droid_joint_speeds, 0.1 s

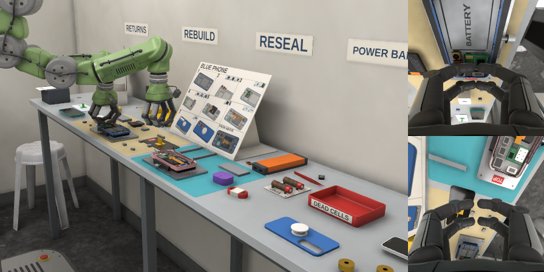R joints 28 -19 73 54 127 139 -100, 439 -390 88, 0 0 -100, -95 -31 0, 4, tips 18 -10 131, 18 10 131, -18 10 131, -18 -10 130. L joints -44 -16 75 36 37 -131 89, 387 -39 32, 0 24 -97, -100 1 0, 3, tips 18 9 131, 18 -10 131, -18 -6 132, -18 7 132. Torso joints 740. Base. Camera -288 -1662 485, 56 78 -28, 81 -58 0

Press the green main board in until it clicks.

[0.00, 0.00, 0.00, 0.00, 0.00, 0.00, 0.00, 0.96, 0.000, 0.000, 0.000, 0.000, 0.000, 0.000, 0.000, 0.000, 0.000, 0.000, 0.000, 0.000, 0.01, 0.04, -0.12, 0.01, -0.08, 0.12, -0.08, 1.00, 0.000, 0.000, 0.000, 0.000, 0.000, 0.000, 0.000, 0.000, 0.000, 0.000, 0.000, 0.000, 0.000, 0.000, 0.000, 0.00]
